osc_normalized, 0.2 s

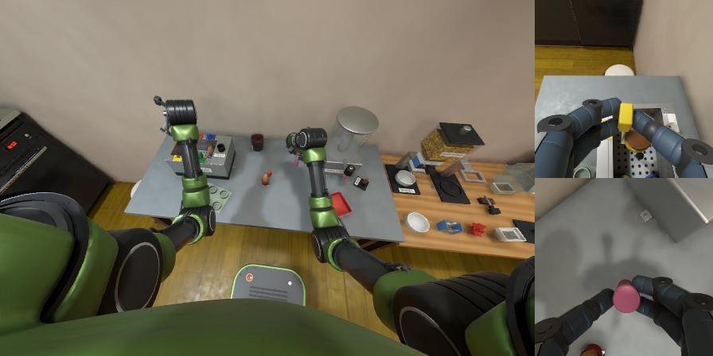R 652 -67 158, 31 -18 -93, -52 -86 0, 15, tips 0 -16 145, 12 16 146, -12 16 146. L 600 470 308, 8 72 -69, 100 -10 2, 7, tips 0 13 145, 12 -10 147, -12 -10 147. Base. Camera 103 10 808, 52 7 -85, 12 -99 0

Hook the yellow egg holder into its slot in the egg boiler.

[0.001, 0.002, 0.000, 0.000, 0.000, 0.000, 1.00, 0.000, 0.000, 0.000, 0.000, 0.000, 0.000, 0.000, 0.000, 0.000, -0.021, 0.074, -0.136, 0.000, -0.005, 0.076, 1.00, 0.000, 0.000, 0.000, 0.000, 0.000, 0.000, 0.000, 0.000, 0.000, 0.000, 0.000, 0.000]
